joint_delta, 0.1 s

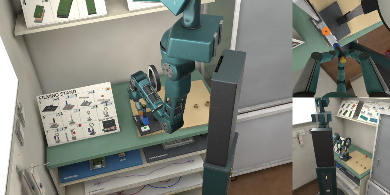R joints 30 2 123 -4 -93 164, 339 -197 210, -22 -14 -97, -93 34 17, 15, tips 0 -16 152, 13 8 151, -14 8 152. Torso joints 830. Base. Camera -242 1002 1375, 33 -70 -64, -93 -37 -7

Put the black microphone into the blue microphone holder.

R499496492500512501485t500512494i486494493m515492491 B500500500
